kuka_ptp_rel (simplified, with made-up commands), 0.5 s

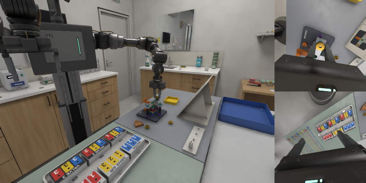R joints 140 12 -134 117 -43 31 -172, 459 -141 387, 0 0 -100, 0 100 0, 110. L joints 80 74 -104 105 -67 -9 55, 391 510 114, 0 0 -100, 91 42 0, 27. Torso joints 882. Camera 1003 -117 465, -76 55 -33, 59 80 -3

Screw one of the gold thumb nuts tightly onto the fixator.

R: PTP_REL {A1 0.63, A2 0.07, A3 0.14, A4 -0.38, A5 -0.20, A6 0.97, A7 -0.26}
L: PTP_REL {A1 5.98, A2 -0.26, A3 -6.79, A4 0.44, A5 1.23, A6 1.52, A7 -63.53}
L: GRIP(0.0)
SET_torso({t1 -6.1})
